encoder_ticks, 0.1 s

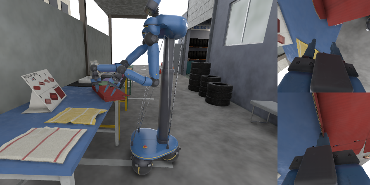R joints -28 44 48 0 -98 90, 584 50 855, -10 -5 -99, -88 -46 11, 2. L joints 19 -14 130 10 -89 -108, 426 295 899, 49 -1 -87, -87 2 -49, 52. Torso joints 681. Base. Camera 195 1505 1232, -2 -97 -26, -100 1 3
1733,2543,2590,2052,938,3073,2,2265,1892,3532,2161,1037,818,52,681,0,0,2048

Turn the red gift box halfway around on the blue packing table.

1749,2541,2594,2054,939,3143,1,2265,1892,3532,2160,1037,818,52,681,0,0,2048
